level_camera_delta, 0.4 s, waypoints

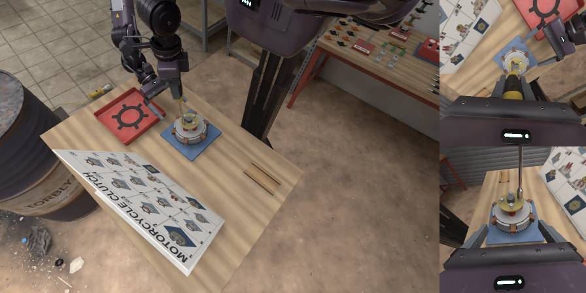R -154 603 487, 64 54 -55, -65 0 -76, 110. L -108 430 413, 1 100 0, -8 0 100, 29. Base. Camera 1539, 4 88 47, 100 -4 0

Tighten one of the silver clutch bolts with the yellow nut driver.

R501500500 L501505501500520501471 B500500500
